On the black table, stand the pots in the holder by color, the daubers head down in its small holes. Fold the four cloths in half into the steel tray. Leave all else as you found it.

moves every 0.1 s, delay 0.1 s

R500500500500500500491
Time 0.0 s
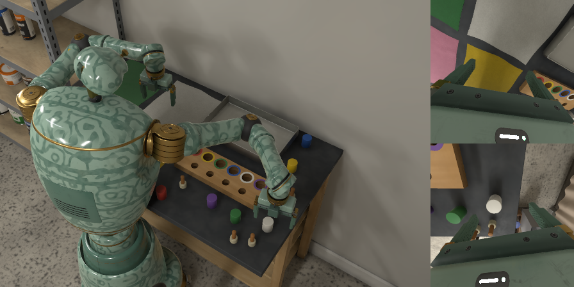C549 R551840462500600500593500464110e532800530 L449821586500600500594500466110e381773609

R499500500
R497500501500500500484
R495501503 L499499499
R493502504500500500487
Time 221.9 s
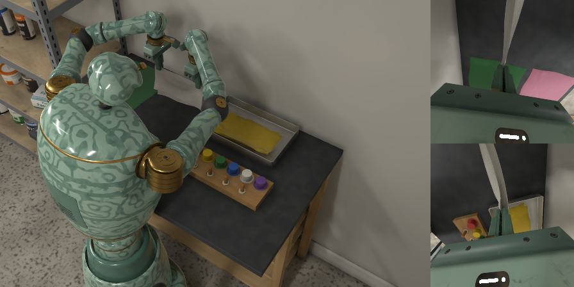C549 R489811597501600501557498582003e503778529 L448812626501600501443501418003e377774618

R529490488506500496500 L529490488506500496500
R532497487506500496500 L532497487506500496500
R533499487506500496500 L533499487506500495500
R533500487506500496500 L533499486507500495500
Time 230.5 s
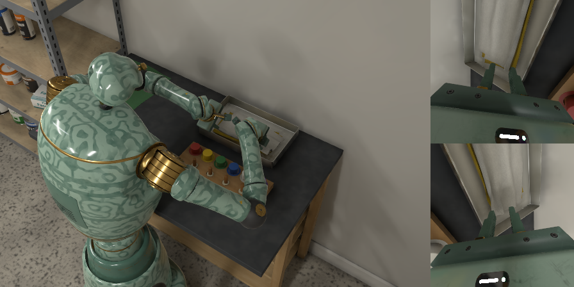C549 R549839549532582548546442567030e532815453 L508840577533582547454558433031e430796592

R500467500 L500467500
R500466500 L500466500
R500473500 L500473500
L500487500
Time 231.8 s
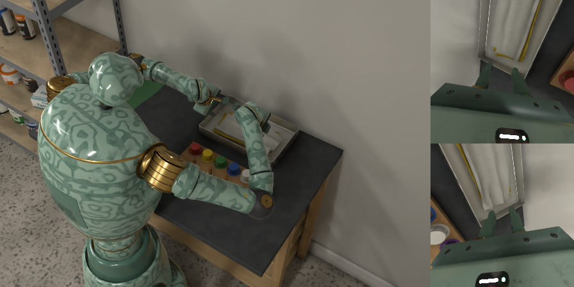C549 R548822549532582548546442568030e537807457 L503824580531584544453554430042e430787597

L467504525491500507500
L463505527490500507509
L461505529489501507500
L460505529489501508509
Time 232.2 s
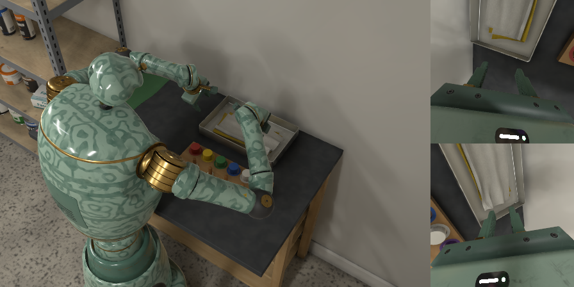C549 R549822549532582548546442568030e537807457 L490826591523592533448540424060e417787606

L460504529489500508500
L460504528489500508510e463503512
L460504529489500508500
L460505529489500508509
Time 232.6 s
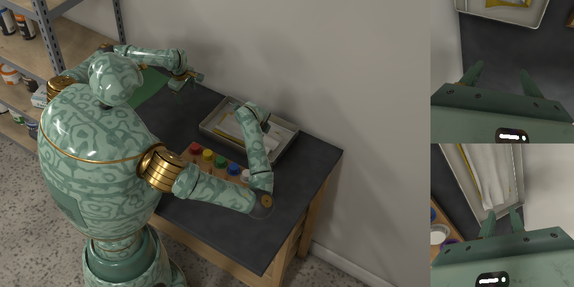C549 R548822549532582548546442568030e537807457 L473828603513598517444522420079e400788613

L461505529489500508500
L461507528490500507507
L462509529493500505500
L462511529496500503505
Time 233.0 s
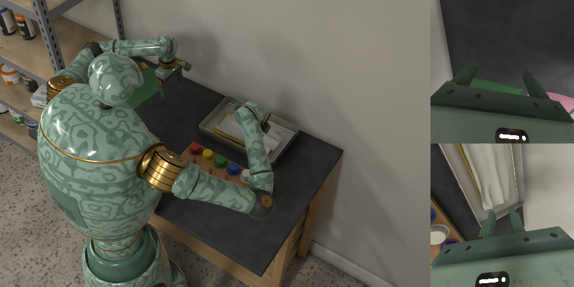C549 R548822549532582548546442568030e537807457 L457830615503600503442504418095e386788616

L463514529498500502500
L464516529499500501506
L464517529
L465518528501500500505
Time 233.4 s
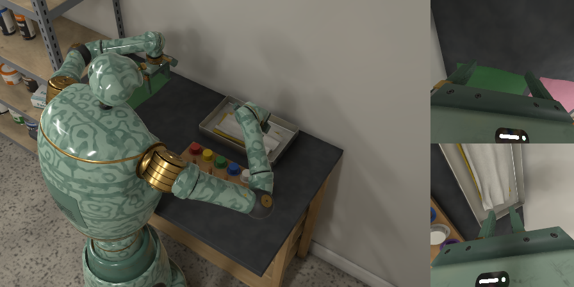C549 R548822549532582548546442568030e537807457 L442837627500600499442500418106e372790616

L468520525e476511493
L473522521
L482524514
L491523508
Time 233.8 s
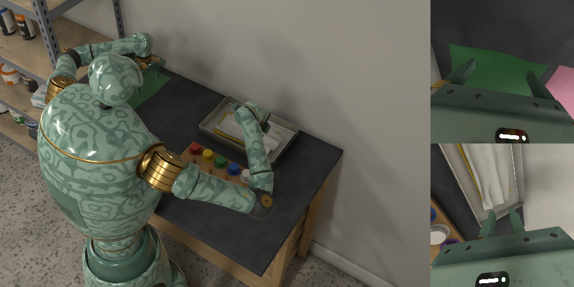C549 R548822549532582548546442568030e537807457 L429846638500600500442500418110e362794613

L497518502
L499513500
L500507499
hold
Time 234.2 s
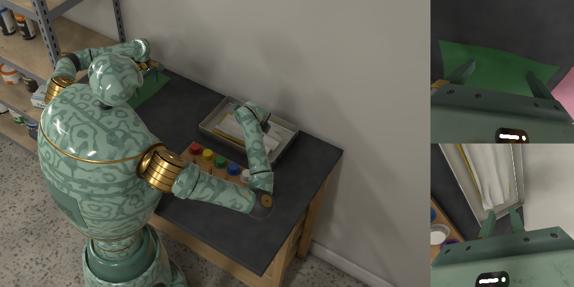C549 R548822549532582548546442568030e537807457 L428853639500600500442500419110e361797612

hold
hold
L499500500
L499503501499499500500
L498505501
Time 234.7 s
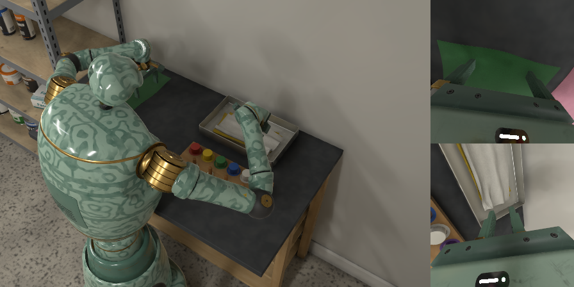C549 R548822549532582548546442568030e537807457 L428853639500600500442500418110e361797612

L498506500
L498506500
L499505500
L499504500
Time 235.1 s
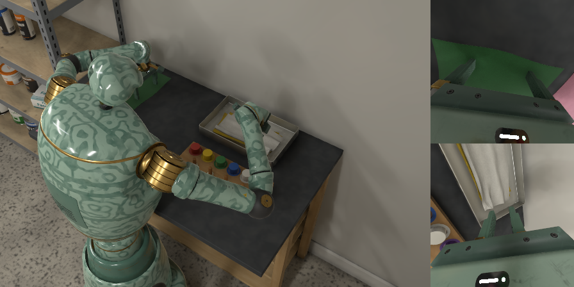C549 R548822549532582548546442568030e537807457 L427856639500600499443499418110e361798611

hold
L500502500
L500502500
L500502500
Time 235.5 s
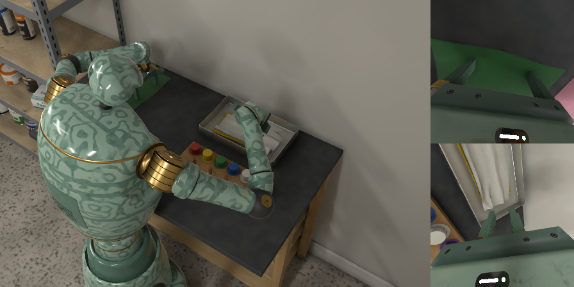C549 R548822549532582548546442568030e537807457 L427857639500600499443500418110e361799611

hold
L500502500500500500500
hold
hold
hold
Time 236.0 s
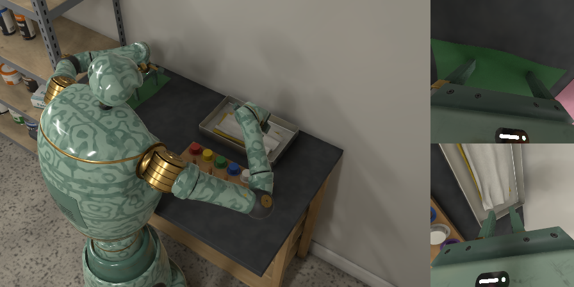C549 R548822549532582548546442568030e537807457 L427857639500600500443500418110e361799611

L501502498
L503502497
L507502494499501501500
L511501492
L514501489
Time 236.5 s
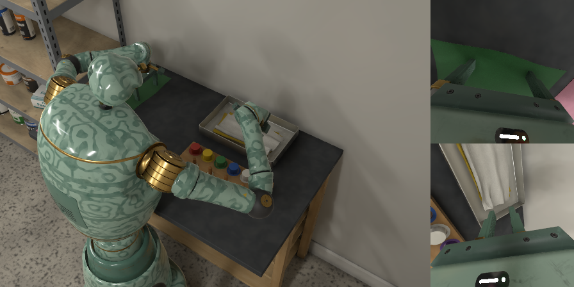C549 R548822549532582548546442568030e537807457 L428857639500600500443500418110e361799611

L516502487
L519502485
L522501484
L523501483
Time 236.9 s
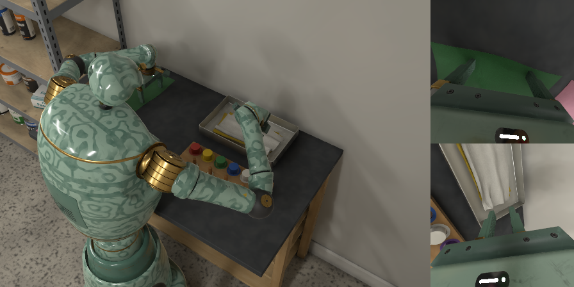C549 R548822549532582548546442568030e537807457 L434857634500600500443500418110e366800612

L524502482
L523502482
L523501482
L524501482
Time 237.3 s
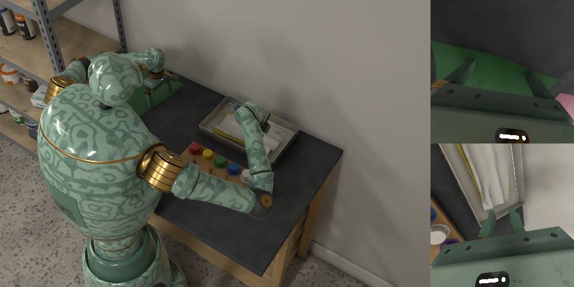C549 R548822549532582548546442568030e537807457 L443857628500600500443500418110e373802612

L524502482
L523502482
L524501481
L524501482
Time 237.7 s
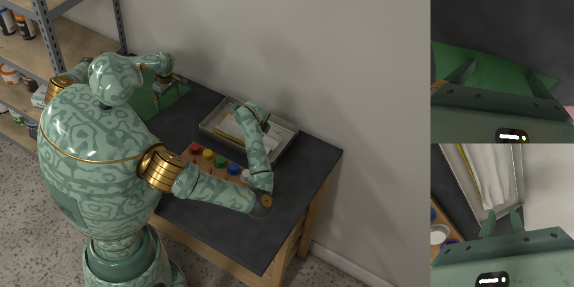C549 R548822549532582548546442568030e537807457 L452857622500600500443500418110e381803611

L524501482
L523501482
L523501482
L523501482
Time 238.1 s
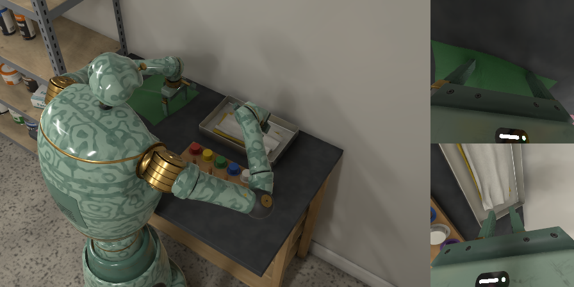C549 R548822549532582548546442568030e537807457 L462857615500600500443500418110e390803610

L523501482
L523501482
L523501482
L522501483
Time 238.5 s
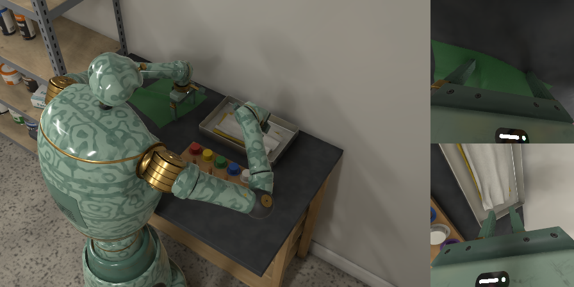C549 R548822549532582548546442568030e537807457 L471857608500600500443500418110e399804608

L520501484
L517502487
L515501488
L512501490
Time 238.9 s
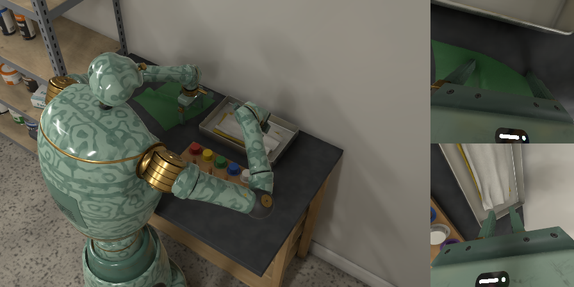C549 R548822549532582548546442568030e537807457 L479857603500600500443500418110e407804605

L510501491
L507501494
L505501495
L503501496
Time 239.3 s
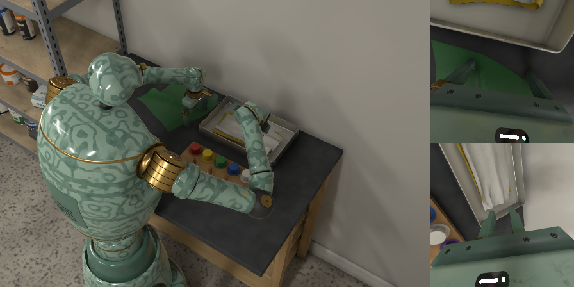C549 R548822549532582548546442568030e537807457 L483857600500600500443500418110e411803603

hold
hold
hold
hold
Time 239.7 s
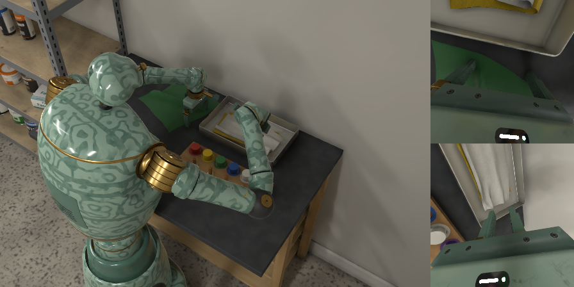C549 R548822549532582548546442568030e537807457 L484857599500600500443500418110e412803603

L500494498499501500495
L499486499499501500485
L493479503500502500500
L485478508500503500487
L475485514499505500500
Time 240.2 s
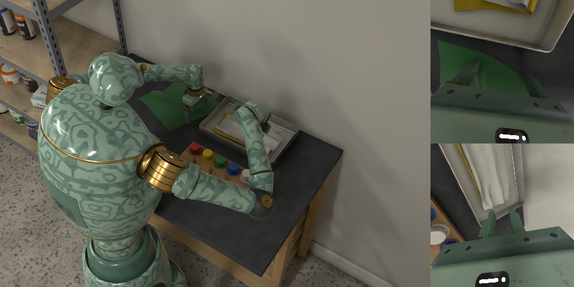C549 R549822549532582548546442568030e537807457 L483853599500600500442500419095e411801604

L467493519499507501488
L463498520500508501500
L462499520500508500487
L461499521500507500500
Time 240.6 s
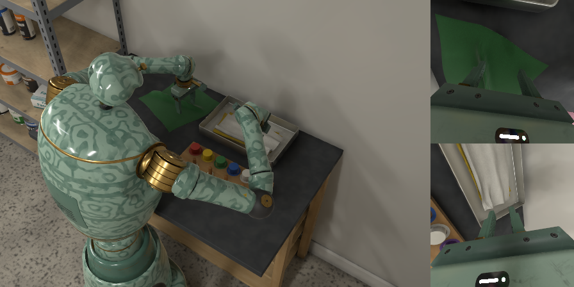C549 R548822549532582548546442568030e537807457 L471848607500600500434500424070e399799610

L462498522500507500488
L462499521500508500500
L463499520500508500487
L462499520500507501500e466500500
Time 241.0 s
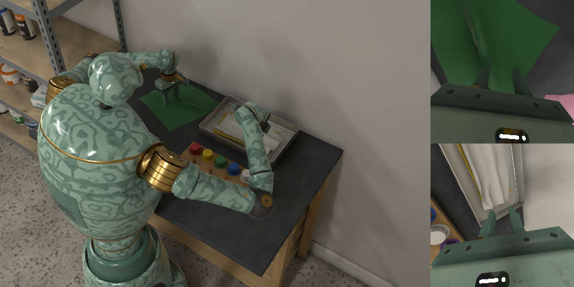C549 R548822549532582548546442568030e537807457 L455848616501600500427500432045e383798613

L463499521500507501488
L465501520500507500500
L468503518500507500500
L475508514
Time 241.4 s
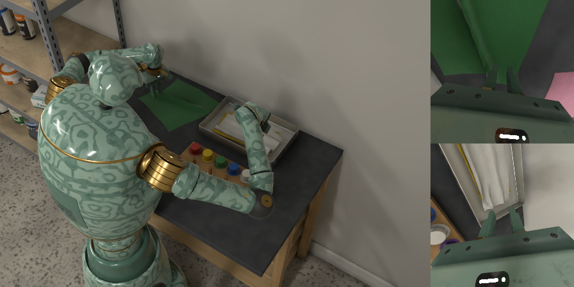C549 R548822549532582548546442568030e537807457 L440848624500600500420500440020e369798613

L483513510
L490513506
L494510503500500500500
L497505501
